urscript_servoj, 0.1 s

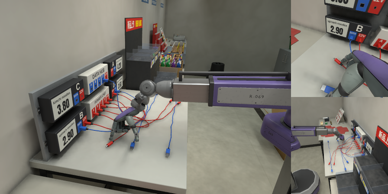R joints 26 85 115 27 -58 0, 702 -194 881, 5 47 -88, 91 -39 -16, 65, tips 15 -10 122, 15 103 119, 6 36 87, -9 31 78, -18 32 70. Torso joints 618. Base. Camera 758 489 1354, -19 -90 -39, -98 20 2
servoj([0.4477, 1.4874, 0.115, 0.4673, -1.0126, -0.0012])
rq_move(78)
set_thumb([0.015, -0.010, 0.122])
set_index([0.015, 0.103, 0.119])
set_middle([0.006, 0.036, 0.087])
set_ring([-0.009, 0.031, 0.078])
set_little([-0.018, 0.032, 0.070])
set_torso([0.618])
set_base([0.000, 0.000, 0.0000])

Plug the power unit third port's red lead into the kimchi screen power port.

servoj([0.4473, 1.4698, 0.115, 0.4717, -0.9947, -0.0098])
set_thumb([0.015, -0.010, 0.123])
set_index([0.016, 0.103, 0.119])
set_middle([0.006, 0.036, 0.086])
set_ring([-0.008, 0.031, 0.077])
set_little([-0.018, 0.032, 0.071])
